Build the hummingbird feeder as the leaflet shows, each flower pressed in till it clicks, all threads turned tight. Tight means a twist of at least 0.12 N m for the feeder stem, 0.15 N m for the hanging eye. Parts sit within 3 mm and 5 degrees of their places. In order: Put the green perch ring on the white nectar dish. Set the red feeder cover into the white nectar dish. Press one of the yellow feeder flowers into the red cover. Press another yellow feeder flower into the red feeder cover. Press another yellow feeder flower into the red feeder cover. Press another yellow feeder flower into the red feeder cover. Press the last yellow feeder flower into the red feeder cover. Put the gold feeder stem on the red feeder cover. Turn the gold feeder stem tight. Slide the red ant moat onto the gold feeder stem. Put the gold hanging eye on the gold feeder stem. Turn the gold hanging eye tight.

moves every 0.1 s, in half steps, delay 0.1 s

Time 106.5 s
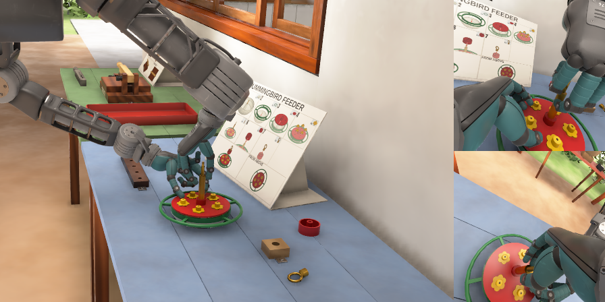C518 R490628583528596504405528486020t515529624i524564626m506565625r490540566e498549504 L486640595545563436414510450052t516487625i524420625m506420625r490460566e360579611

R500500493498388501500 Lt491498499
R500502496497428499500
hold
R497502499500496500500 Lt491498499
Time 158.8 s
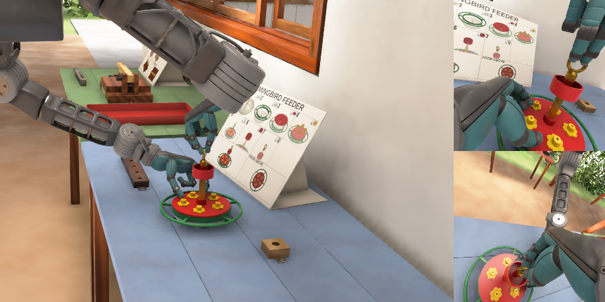C518 R491609583515599495406516529000t513539623i523551625m507558624r490540560e502545493 L486641595545563436414510450052t516487624i524420625m506419625r490460566e360579611

R502498499500590500500
R500498500500590500500r500501498
R499498498502590499500
R501498497502592499500
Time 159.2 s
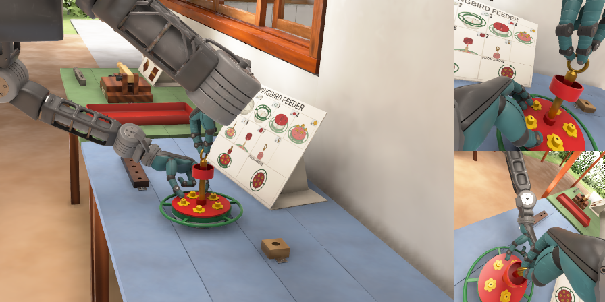C518 R491609583509599487441516579000t513539623i523551625m507559624r490541558e500548483 L486641595545563436414510450052t516487624i524420625m506419625r490460566e360579611

R502498499500592500500t509528486m498485493r500501499
R502498499500588500500
R502498499500558500500
R501498497500526500500t511529485i497488494m497483491 Lm496504499
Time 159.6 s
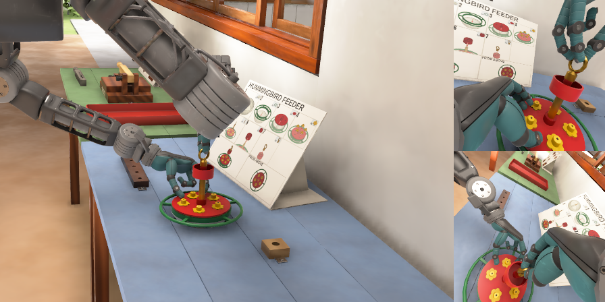C518 R491609583500599484499516599001t511539623i523549624m508560625r490543556e495552477 L486641595545563436414510450052t516487624i524420625m506419625r490460566e361579611

hold
hold
R499498498497520499500 Lt491499500m497505500
R499498498498540501500e491512505
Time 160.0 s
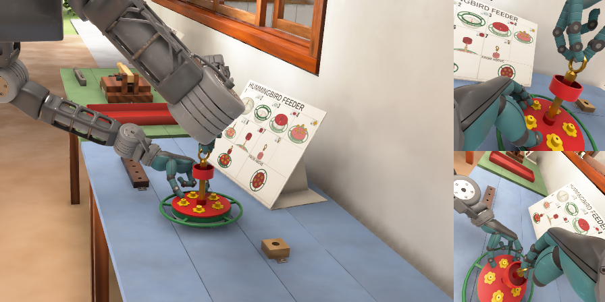C518 R491609583497599485517515597000t511540623i524549624m504561625r490543556e494554476 L486641595544563436414510450052t515486624i524420625m506419625r490460566e361579612

R498498497498550501500
R498498497498548501500t513528486i497490495m502482492 Lm497506500
R498498497498532501500 Lt491500499
Rm501480491
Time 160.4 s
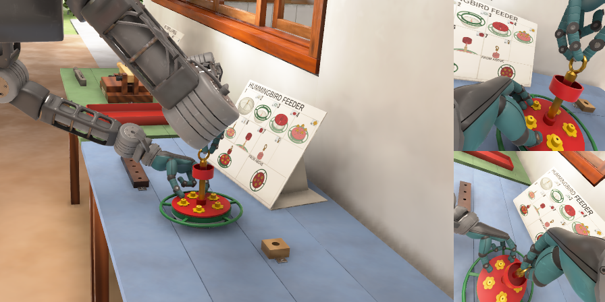C518 R492609584493599487545515588000t510540623i524547624m504563625r490543556e491557477 L486640595544563436414510450052t516486625i524420625m506419625r490460566e361579612

Rt513528486m499478490
hold
R493500500498496501500t511519491i496492496m498483492
R493502500498482501500t505503499i498497499m498494497 Lt492499499
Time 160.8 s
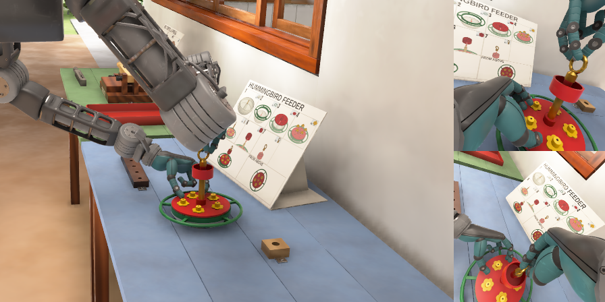C518 R492609583493599487550515585000t510546621i525548624m509562626r490543556e491557477 L486640595544563436414510450053t515488624i524420625m506420625r490460566e361579612

R495504499500468500500t501494502i500501500m499502500
R496504498500460500500t502493502i500502500m499504500 Lt492498500
R496502498500458500500t502492501i501504499m500507500 L487522494m498504500
R496500498498456501500t504479501i501525501m499516499r500498504 L492512495501500502500
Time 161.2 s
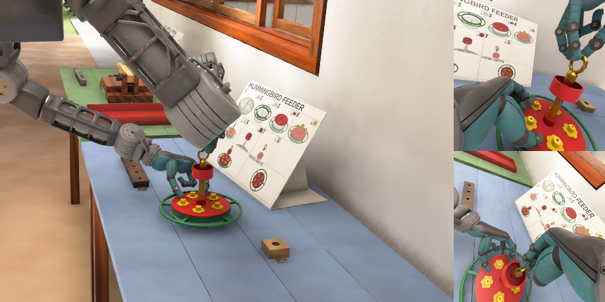C518 R492609583495599486537514592000t509543621i526550624m508562626r490543556e493555476 L486640595544563436414510450053t515488624i524420625m506420625r490460566e360579611

R496498498498460501500t505473501i500530500m499515499r500499505 L498498497500500500500m498504500
R497488499500474500500t503482502i498522501m499507500r500499505 L499486498
R499476498t502493501i497507500r500499506 L502472503t494499499
R500454496r500499505 L502454515t499500499m501497500
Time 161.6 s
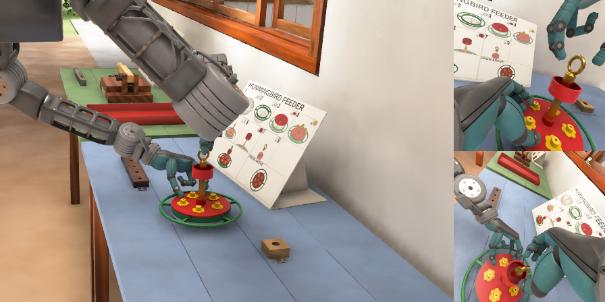C518 R492608583499599485510515598043t514519623i526575625m506579625r490542560e496552476 L486640595544563436414510450049t512486625i524420625m504423625r490460566e360579611

R499436491i499498500r500499504 L502440534t505501500m502496500
R500422484 L501436556t506502500
R499420479 L502438573
R500436481 L502440581t503501500
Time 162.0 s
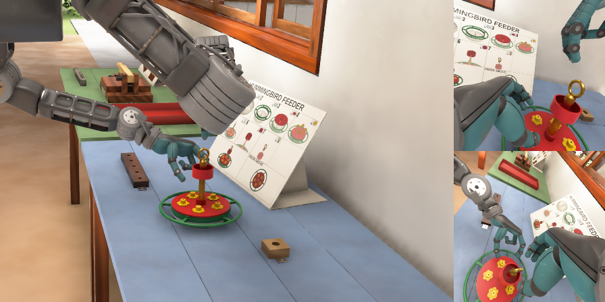C518 R492596581500599486508514599045t515517624i524577625m506577626r490540566e498548474 L486628601544563436414510450051t512486624i524420625m506420625r490460566e357579611

R500456488 L503444578
R499478494 L501458560
R500490496 L499474538499500498500
L499488517
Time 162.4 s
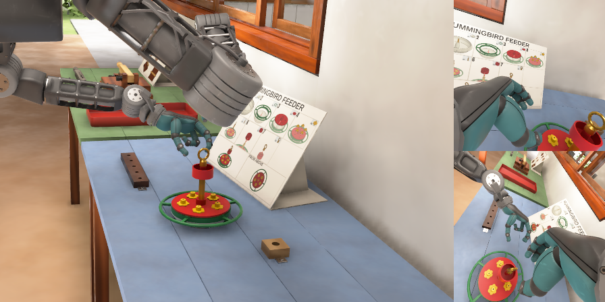C518 R492586579500599486508514599045t515517624i524577625m506577626r490540566e500544472 L486617616544563436414510450052t515487624i524420625m506420625r490460566e356577619

L500494507
hold
L501500502
hold
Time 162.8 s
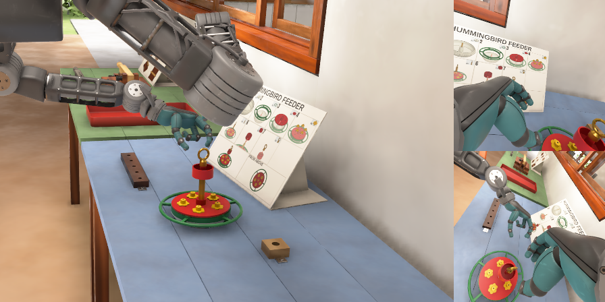C518 R492585578499599485508515599045t515517624i524577625m506577626r490540566e500544472 L486615618545563436414510450052t515487624i524420625m506420625r490460566e356576621

R500500500
hold
hold
hold
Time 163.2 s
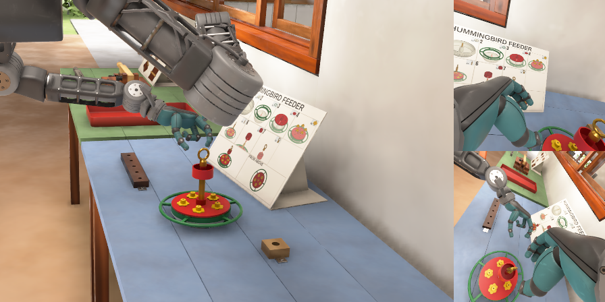C518 R492585578499599485508515599045t515517624i524577625m506577626r490540566e500544472 L486615618545563436414511450052t515487624i524420625m506420625r490460566e356576621

R501500502
hold
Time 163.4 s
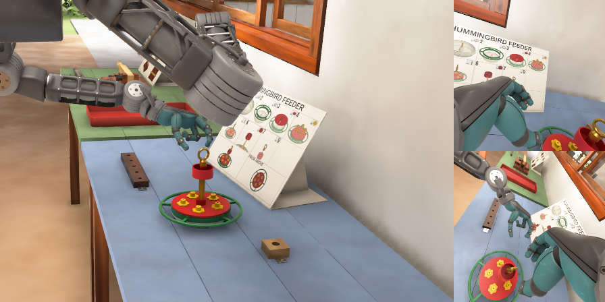C518 R492585578499599485508515599045t515517624i524577625m506577626r490540566e500544472 L486615618545563436414510450052t515487624i524420625m506420625r490460566e356576621

hold
hold
hold
hold
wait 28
done
